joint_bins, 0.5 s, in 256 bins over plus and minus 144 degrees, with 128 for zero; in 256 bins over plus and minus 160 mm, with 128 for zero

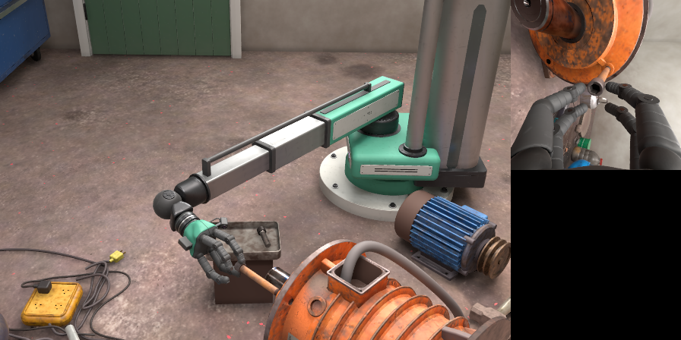R joints -49 212 212 76 -88 -93, 474 840 283, -71 66 -25, -22 13 97, 28, tips 18 -22 147, 18 22 147, -18 22 146, -18 -21 146. Torso joints 14. Camera 349 1907 1184, 6 -86 -51, -100 -6 -1

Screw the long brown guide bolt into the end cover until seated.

128 124 124 131 128 74 58 128 128 128 128 128 128 128 128 128 128 128 128 127
